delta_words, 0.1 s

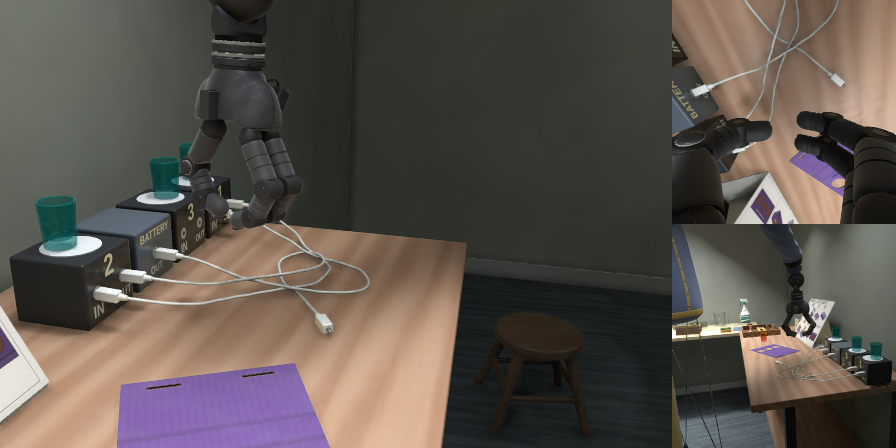R -116 237 721, -5 100 -4, 79 1 -61, 26, tips 0 -25 158, 15 23 160, -15 24 160. Camera 365, 1 31 95, 100 -2 0

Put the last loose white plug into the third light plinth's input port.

R right 17 down 8 near 2 ccw 9 open 1t500500500i500500500m500500499
